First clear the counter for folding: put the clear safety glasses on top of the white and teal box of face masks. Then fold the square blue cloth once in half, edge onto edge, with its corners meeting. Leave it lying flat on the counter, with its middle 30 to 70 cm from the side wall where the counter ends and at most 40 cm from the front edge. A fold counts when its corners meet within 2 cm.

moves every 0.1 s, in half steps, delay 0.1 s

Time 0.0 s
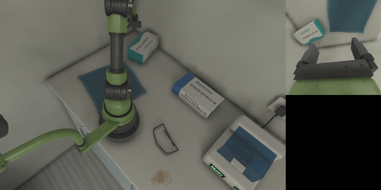C556 R489636423500600500428500431094

hold
R512512492494504495500
R533530478484510485500
R557548463474518475500
R576560447465522467500
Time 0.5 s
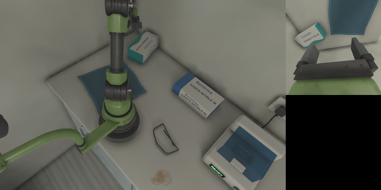C556 R492639422504600495426500433094

R592566432458526457500
R606568417453528448500
R613566405448526441500
R619560397446522434500
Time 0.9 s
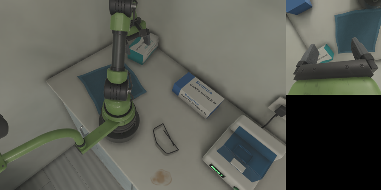C556 R507649411525592471417505444094

R620552389445514430500
R619544387446506428500
R616538384445494430500
R612536383446482431500
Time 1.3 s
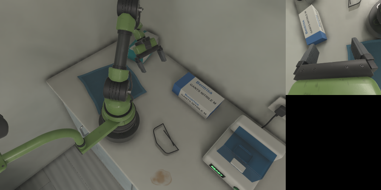C556 R526658393552564443417520447094

R601544384448466441500
R585556383452454455500
R557570385460450478500
R526580387469456499500
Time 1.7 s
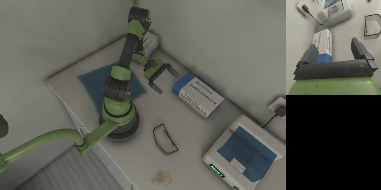C556 R543665374577526442436526427094

R499578392478468513500
R480570399484484518500
R471554410490496515500
R468540421494504510500
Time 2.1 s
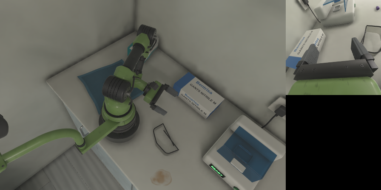C556 R543677357585523453449514415094

R471528437496508507500
R477518450497508503500
R485510468499508501500
R492506482
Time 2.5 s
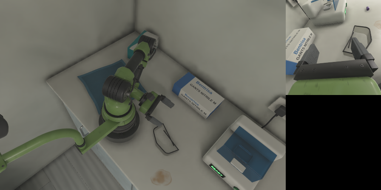C556 R539682347583524450446510416094

hold
hold
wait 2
R499506499
R497512497
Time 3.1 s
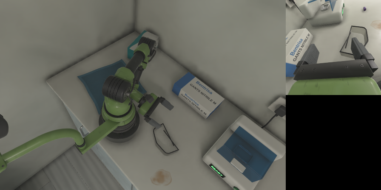C556 R538683346582524448445510417094

R498516496501502499500
R498516496
hold
hold
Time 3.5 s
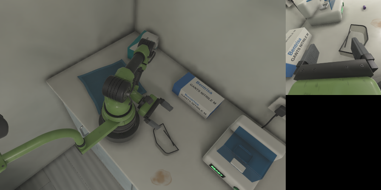C556 R538685345582524448444510418094

hold
hold
hold
R500502500
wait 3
R503502505500498500500
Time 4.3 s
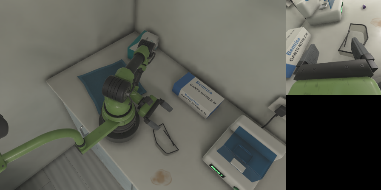C556 R538685345582524447444510418094

R506502514
R513502525500494500500
R516500533500494500500
R518500537501492501500
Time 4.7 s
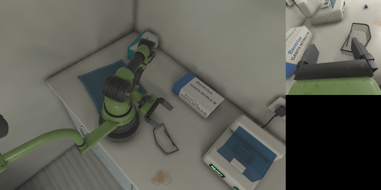C556 R539686347582524449445510417094

R519500539501492501500
R516500536500492500500
R514500529501492499500
R510500519
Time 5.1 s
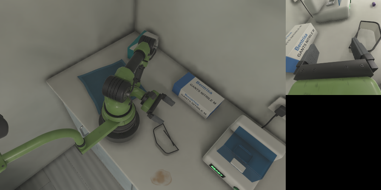C556 R542686353584524452449510415094

hold
R502500504
R500500503500500500500
hold
R500500500
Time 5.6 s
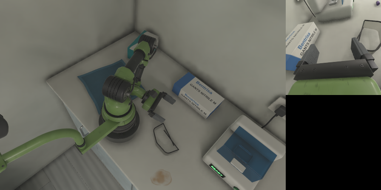C556 R543686355585524454450510414094

R500496497499500501500
R497490495497500503500
R495488490492498506500
R492494485486498509500
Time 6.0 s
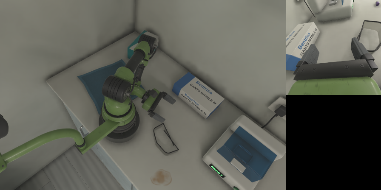C556 R542685355585524454450509414094

R489504479482496514500
R486510474477496517500
R484512473476496518500
R486512474476496518500
